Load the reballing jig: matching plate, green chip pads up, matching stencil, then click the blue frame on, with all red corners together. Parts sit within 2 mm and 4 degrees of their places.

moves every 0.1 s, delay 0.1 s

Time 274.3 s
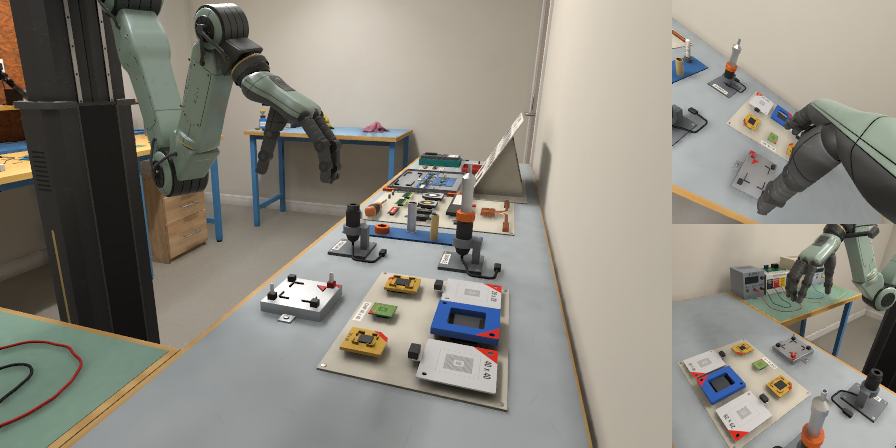C518 R483539451500600500592500461115t519487648i527625649m505626650r484626645e418549497

hold
Rm500498500
Ri497500500m500477498r500488501
Ri495500500m501448482r500451492
Ri493500499m502435455r502430465
Rm502453449r503440438
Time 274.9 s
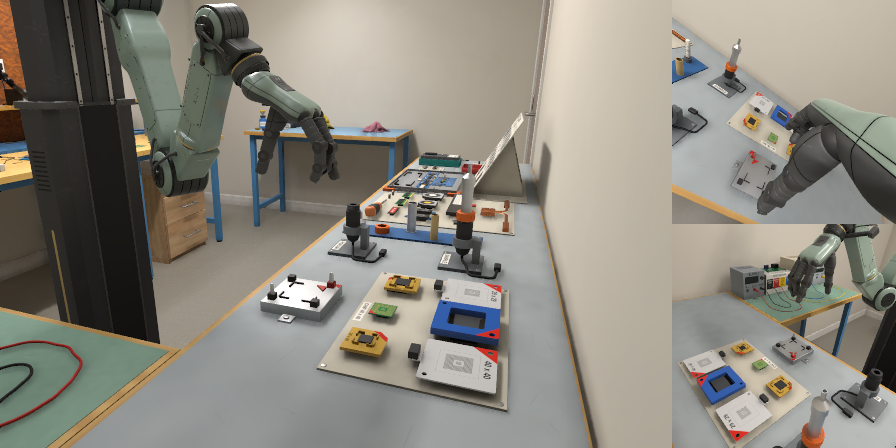C518 R483539451500600500592500461099t519487648i524624649m506586640r483593643e418549497

Rm502479464r504471444
hold
Rm500498492r500500491
Rm500500494r500500498
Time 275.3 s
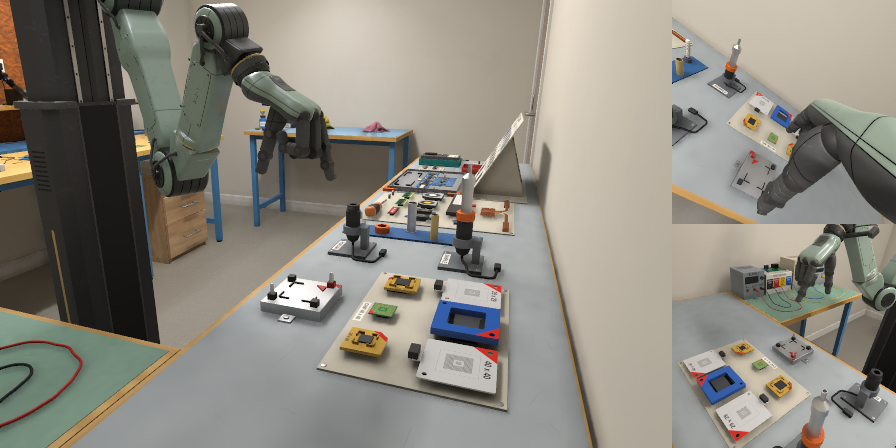C518 R483539451500600500592500461081t520487647i520621650m508552595r487548581e418549497

B504500500
B516500500
B530500500
B541500501
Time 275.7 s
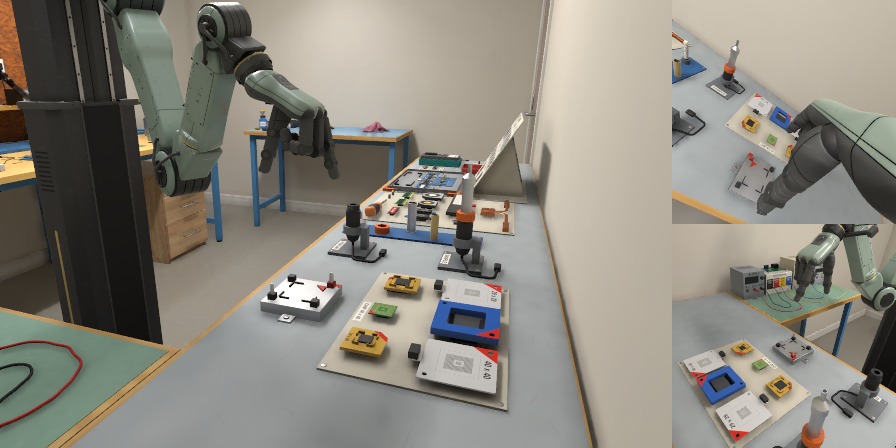C518 R486538449501600500592499461081t520487647i520621650m508553590r487548580e420549496

B545500501
B544500501
B536500501
B523500501
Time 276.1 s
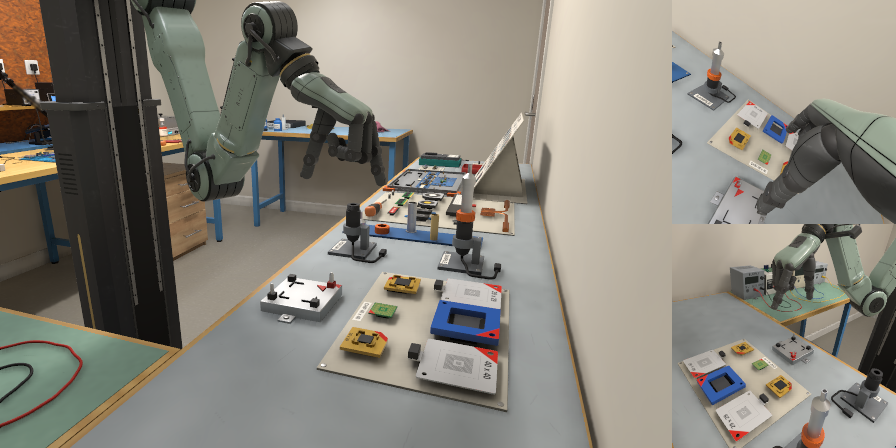C518 R506540442500600500592500461081t520487647i520621650m508553590r487548580e438549489

hold
hold
hold
hold
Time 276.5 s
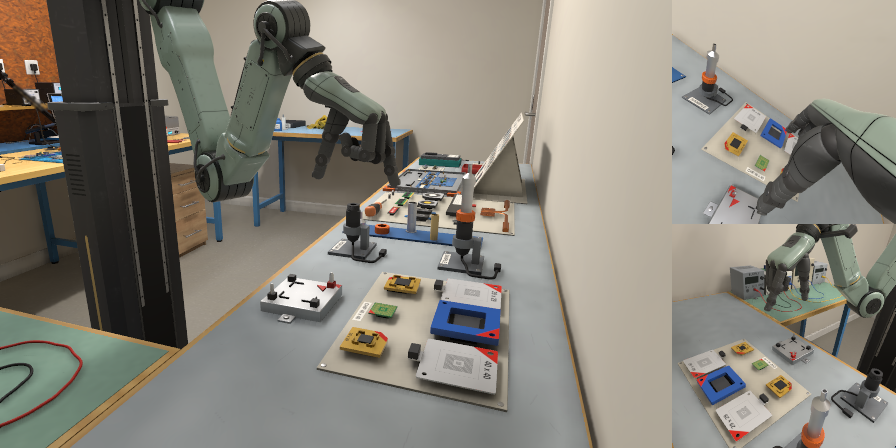C518 R508539441500600500592500462081t520487647i520621650m508553590r487548580e443549487

hold
hold
hold
hold
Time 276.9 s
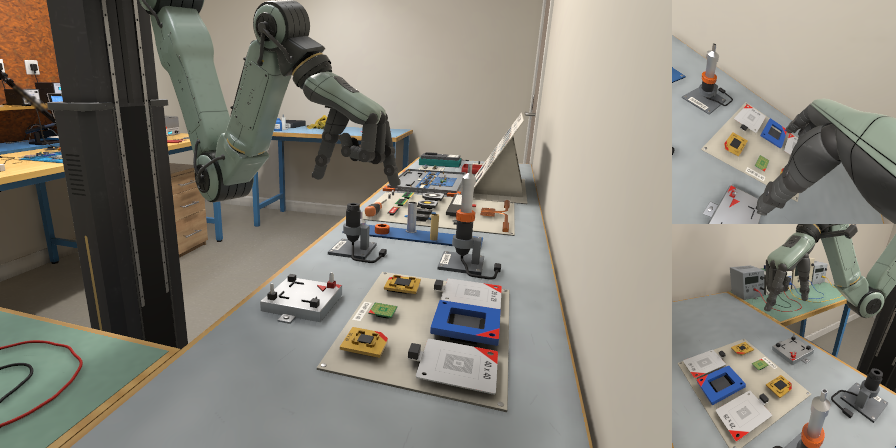C518 R509539440500600500592500462081t520487647i520621650m508553590r487548580e443549487

hold
hold
R501500500t500502500i500499500
R502500501t500505501i500495500
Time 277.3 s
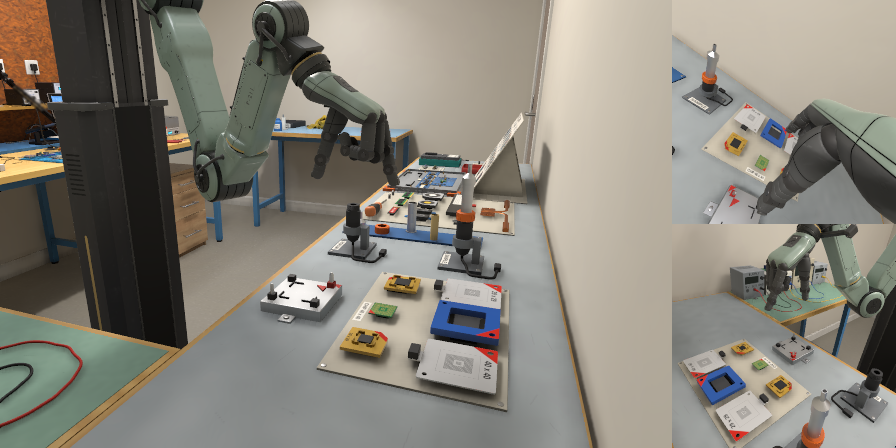C518 R509539441500600500592500462081t520487647i520621650m508553590r487548580e443549487

R505500504t500508501i500493500
R509500506500499500500t500510501i500494499
R512501507t500511500
R514503508500499500500t500511500i500495499
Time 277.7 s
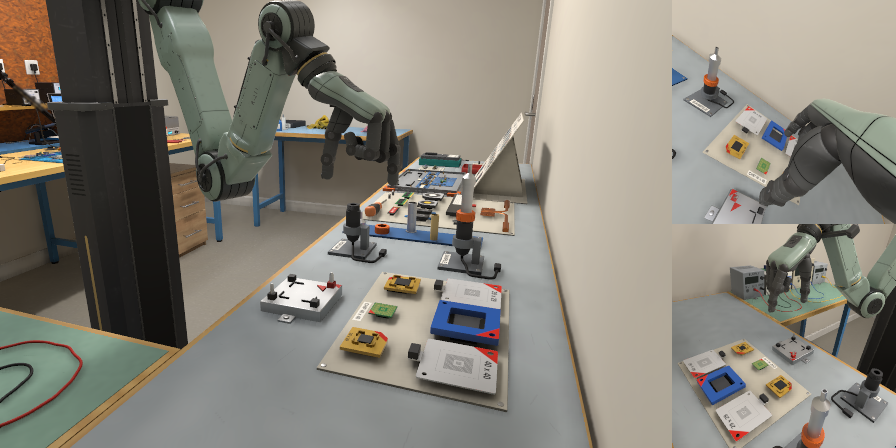C518 R511539442500600500593500462067t520495649i520611651m508553590r487548580e444549487

R514509509500499500500t500511500i500493500
R515516510500499500500t500509498i499491495
R515525509500499500500t500510492i500490490
R515533509t501511485i501490485
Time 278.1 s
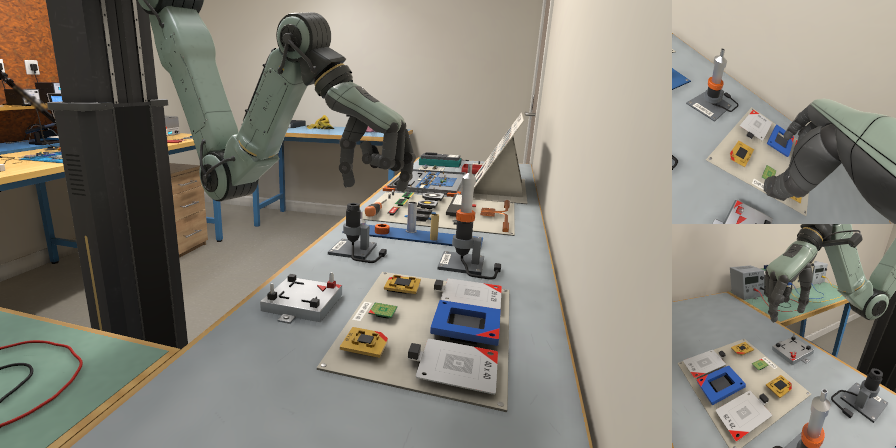C518 R518544446499600500593501464047t520511648i520600648m508553590r487548580e445550490

R515539510500499499500t502510482i502491485
R515542510500498499500t501505490i501496492
R514544509t501504494i500500499
R514545509499499499500t500502498i500499499
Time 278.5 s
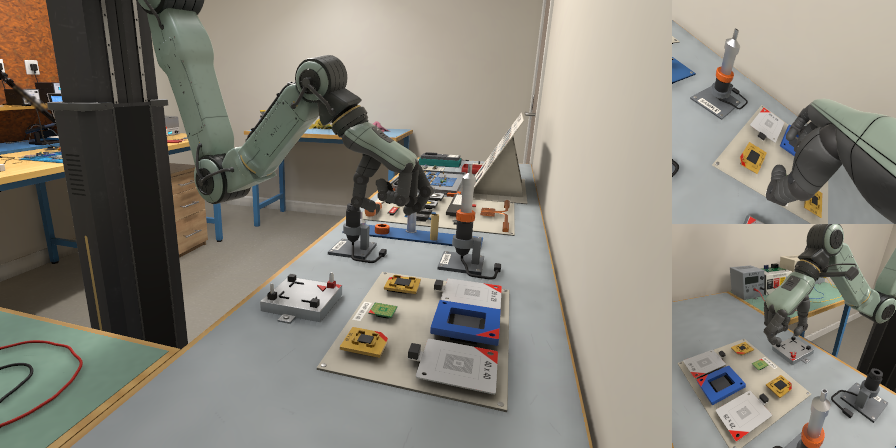C518 R525562450499600501594501466030t522522631i522590632m508553590r487548580e440553498

R514544509499499499500
R513541509500499499500i501498497
R511536507
R508530505
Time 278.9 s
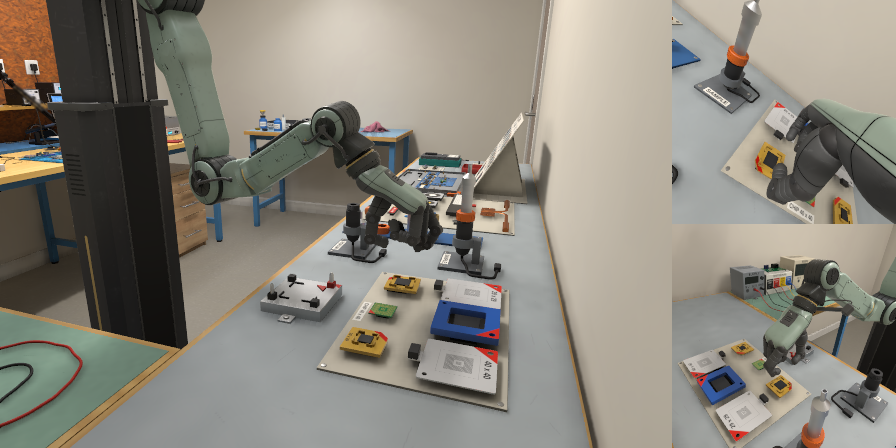C518 R531580454499600500595501467028t522524629i522589630m508553590r487548580e436555503

R504522503
R501514501
R500506500
hold
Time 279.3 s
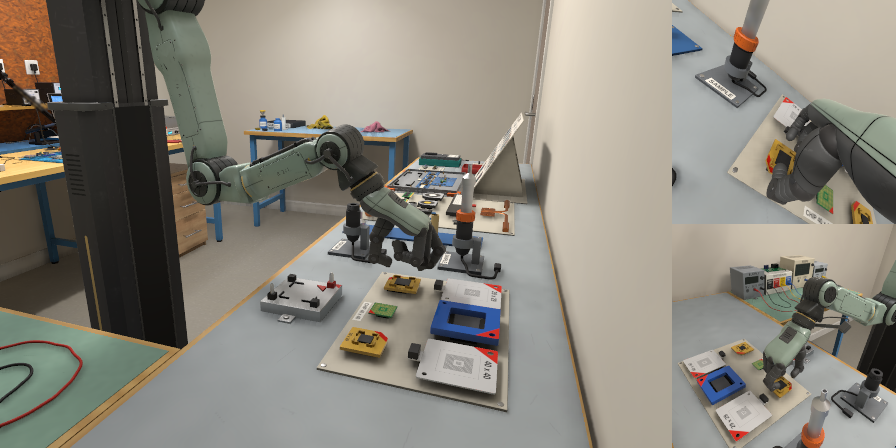C518 R533589455500600500594500467028t522524629i522589630m508553590r487548580e434556505

hold
R501502499500499500500
R501505499
R501507499
R500508499
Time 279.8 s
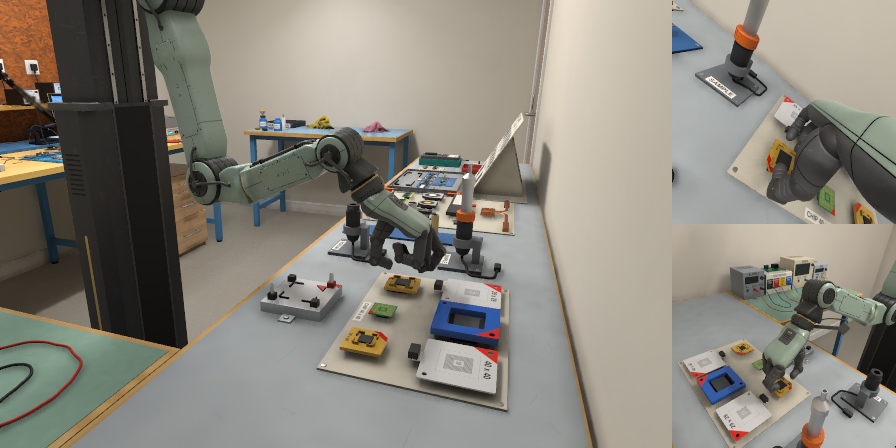C518 R533590454500600500595500468028t522524629i522589630m508553590r487548580e434556505

R500508499
R500507500
R500505500
R500503500
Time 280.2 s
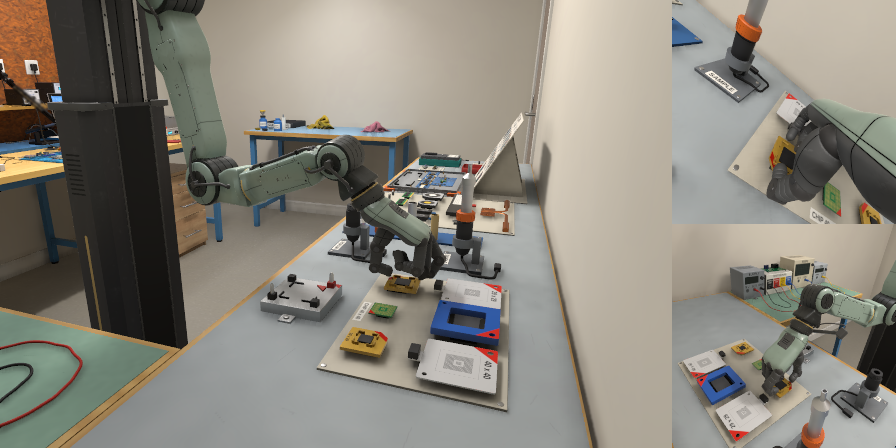C518 R533593454500600500595500468028t522524629i522589630m508553590r487548580e433556505

R500502500
hold
hold
Ri500499501
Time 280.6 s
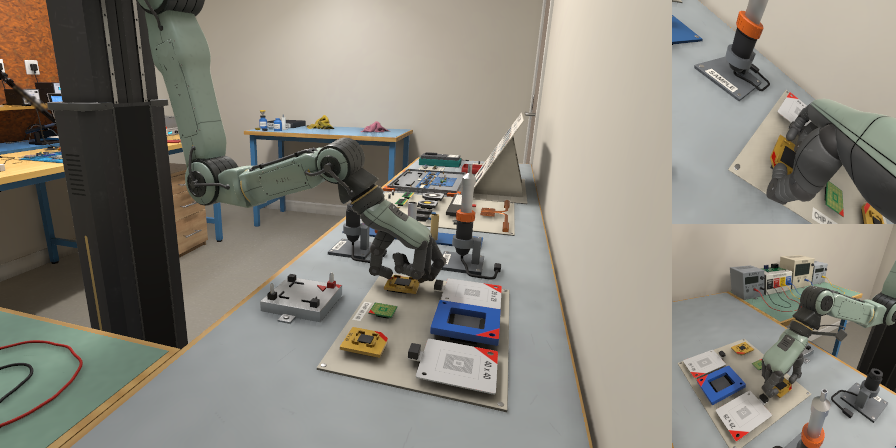C518 R533594454500600500595500468028t522524629i522589630m508553590r487548580e433556505

Rt500503500i500496501
Ri500495501
Rt501505500i501495500
Rt501501500i501495500
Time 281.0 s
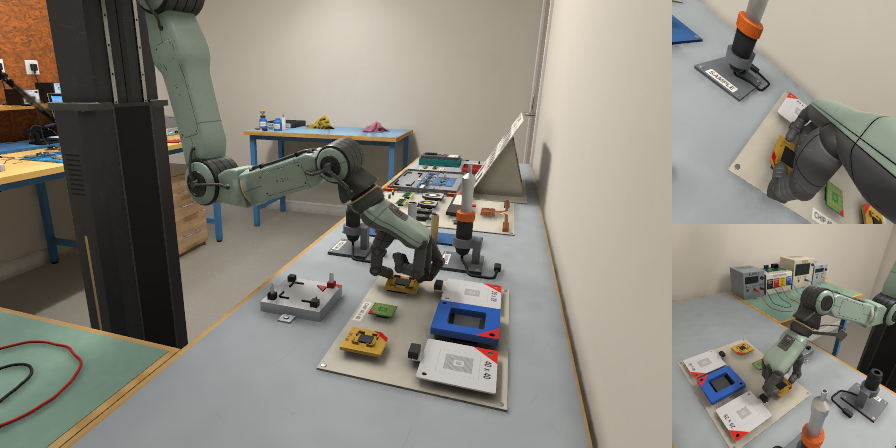C518 R533594454500600500595500468024t522526629i522585631m508553590r487548580e433556505

Ri500498499m500500499r500500499
Rt500503498i500496498m500500497r500500497
Ri500497498m500500496r500500496
Rt500505499i501496499m500500496
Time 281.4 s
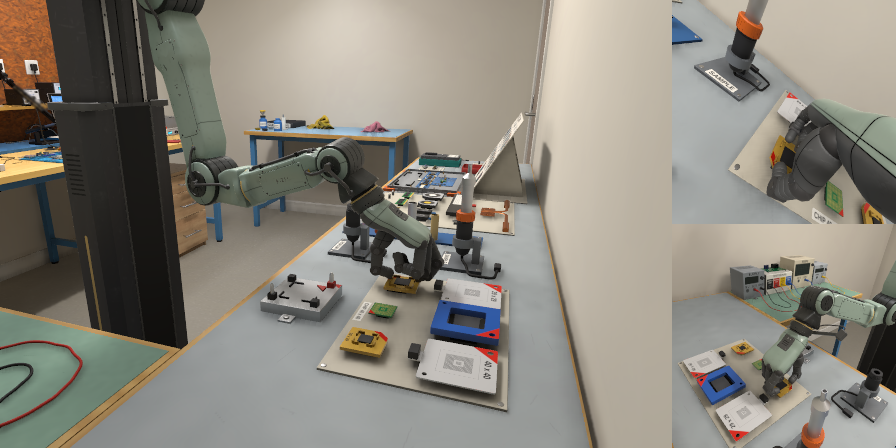C518 R533594454500600500595500468023t522526629i522584631m508553589r487548579e433556505

Rt500505499i501494499m500500496r500500496
Rm500500496
Rt500506498i501493498m500500496r500500497
Rt500507498m500500496r500500497
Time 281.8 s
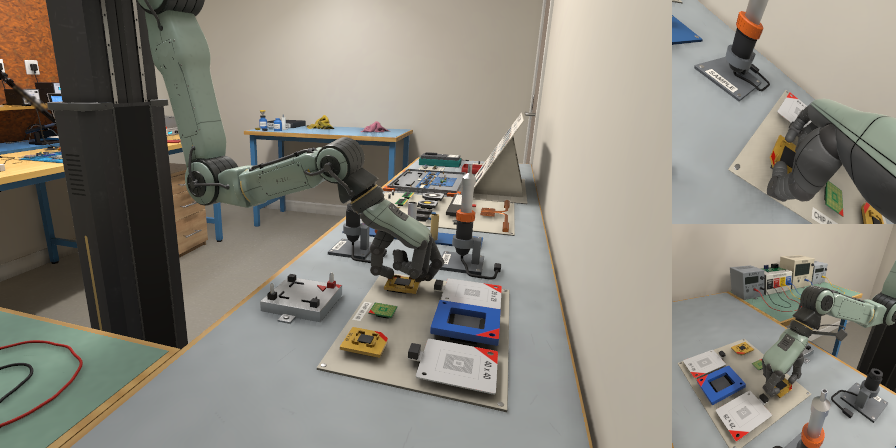C518 R533594454500600500595500468023t522526629i523584631m508553583r487548574e433556505

R500500500
R500497500m500500497r500501497e500497500
R500491500m500500497r500501497e500491500
R500484500e500484500
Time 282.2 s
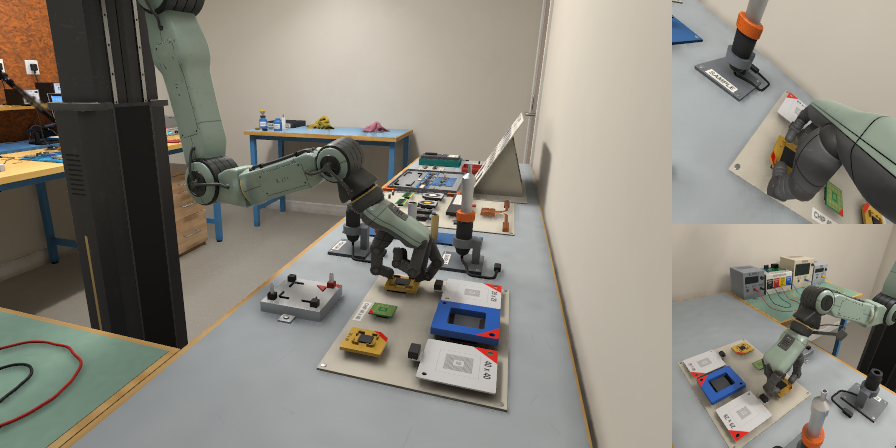C518 R533594454500600500595500468023t522526629i523584631m508553579r487549571e433555505

R500478500m500501498r500501498e501480500
R500474500e501479499
R500474500e501479500
R500478500r499502499e501479500
